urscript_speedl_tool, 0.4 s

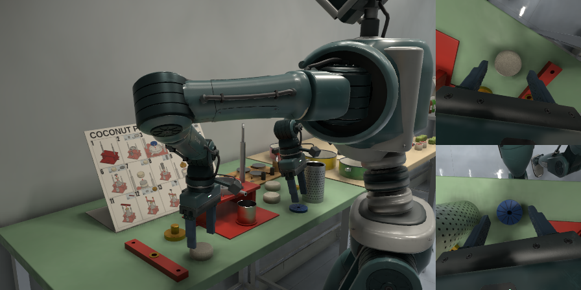R 253 434 1130, 21 97 -12, -50 0 -87, 72. L -41 431 848, 0 100 0, -50 0 -86, 75. Base. Camera 485, 0 24 97, 100 0 0

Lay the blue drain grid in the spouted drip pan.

speedl(in_tool([-0.001, -0.001, 0.022, 0.00, 0.00, 0.00]), a=5) # right
rq_move(88) # right
speedl(in_tool([0.000, 0.000, 0.000, 0.00, 0.00, 0.00]), a=5) # left
rq_move(82) # left
set_base([0.000, 0.000, 0.000])
